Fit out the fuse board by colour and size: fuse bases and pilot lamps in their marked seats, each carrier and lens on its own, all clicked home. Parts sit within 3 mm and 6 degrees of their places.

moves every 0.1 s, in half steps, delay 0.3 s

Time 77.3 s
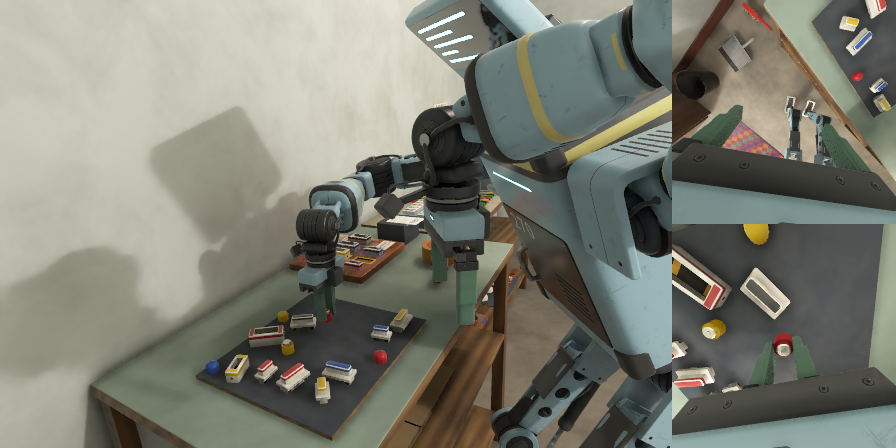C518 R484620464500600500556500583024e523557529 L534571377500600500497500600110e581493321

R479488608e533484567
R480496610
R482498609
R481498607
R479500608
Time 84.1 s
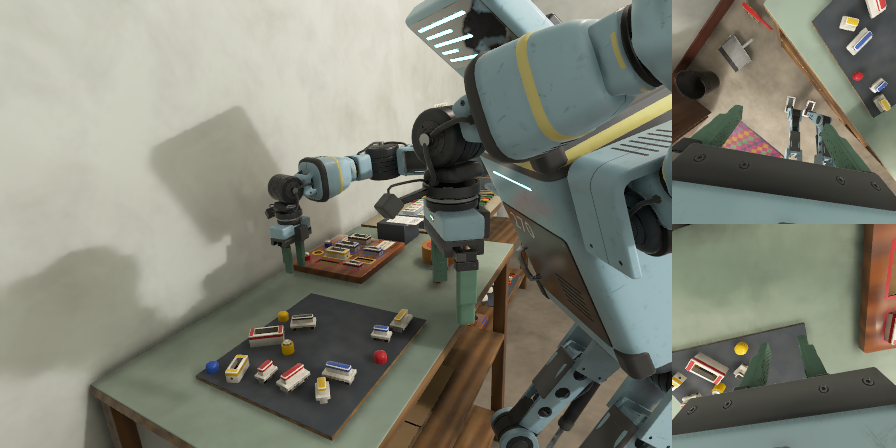C518 R464610505500600500556500583038e529551545 L534571377500600500497500600110e581492321

R498502392e477496421
R499500394
R496500393
R496504393
R498508399
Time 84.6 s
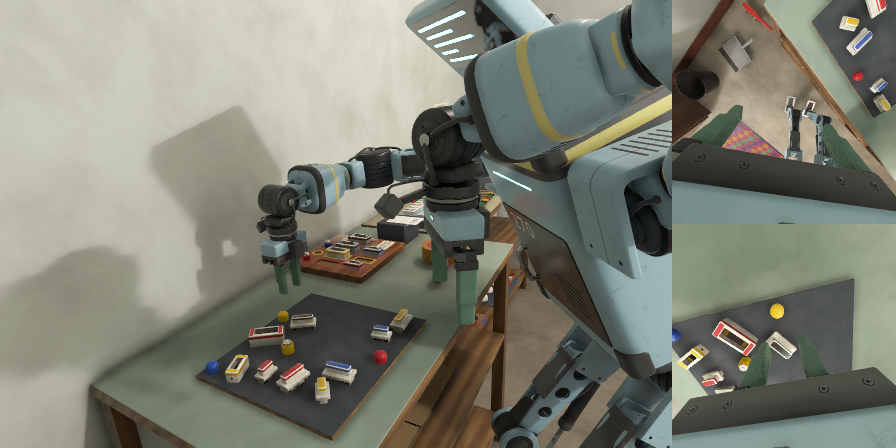C518 R463611473500600500556500583038e521551521 L534571377500600500497500600110e581492321

R498514413
R498532447
R501546482
R500542500
R498528502
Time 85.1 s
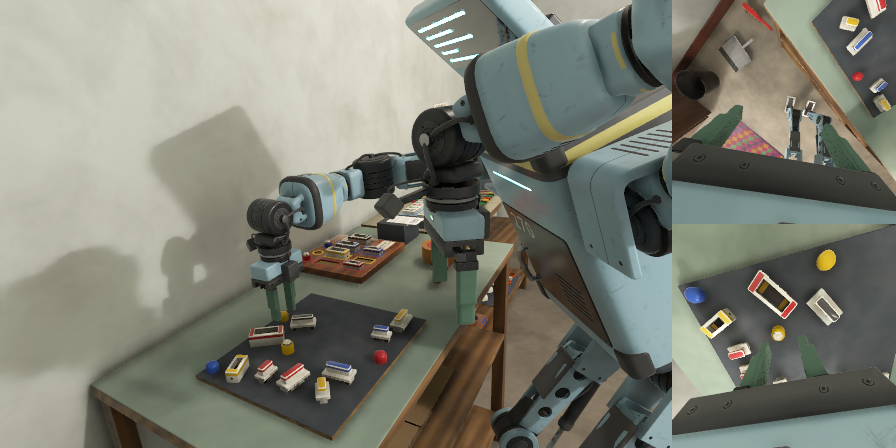C518 R462612449500600500556500583038e519553500 L534571377500600500497500600110e581492321

R498514500
hold
hold
R500500502
hold
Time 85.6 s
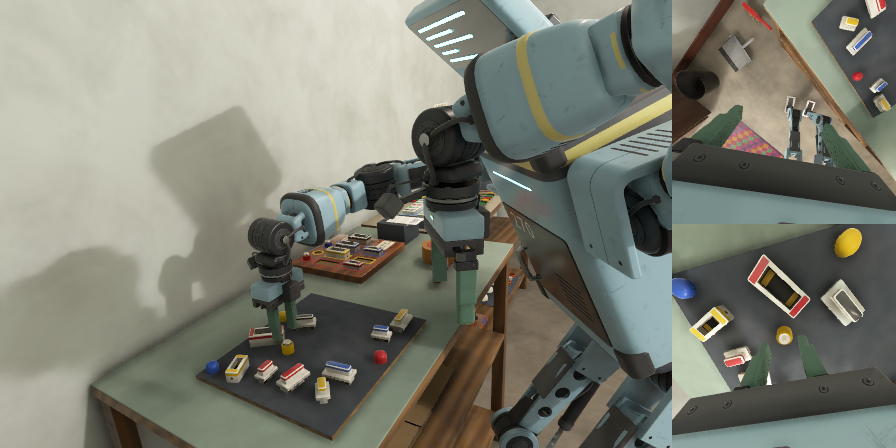C518 R462621447500600500556500583038e520557496 L534571377500600500497500600110e581492321

R500502500
R502510500
R504518499
R502524500
R500522500
